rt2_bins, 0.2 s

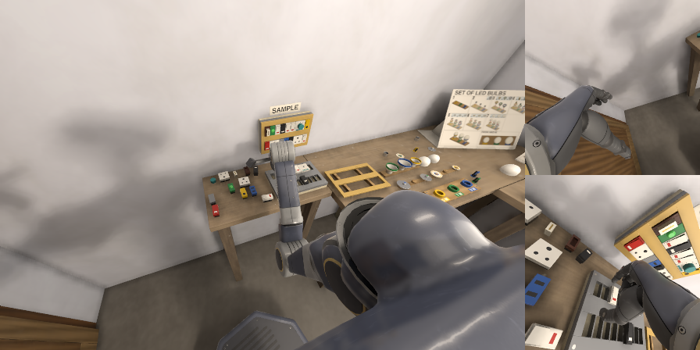R 511 -405 72, -2 -19 -98, 90 -43 6, 37, tips 15 11 124, 15 83 125, 6 44 74, -10 40 66, -21 39 59. L 389 322 314, 0 0 -100, -100 0 0, 96, tips 15 12 123, 21 -106 124, 4 -106 125, -13 -107 122, -28 -104 102. Base. Head -35 45. Camera 99 -45 586, 59 -41 -70, -57 -82 0

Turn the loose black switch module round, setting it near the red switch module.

0 160 145 127 118 129 116 169 128 130 128 128 125 128 129 128 127 128 128 128 128 128 128 128 128 128 128 128 128 0 128 128 128 128 128 128 128 128 128 128 128 128 128 128 128 128 128 128 128 128
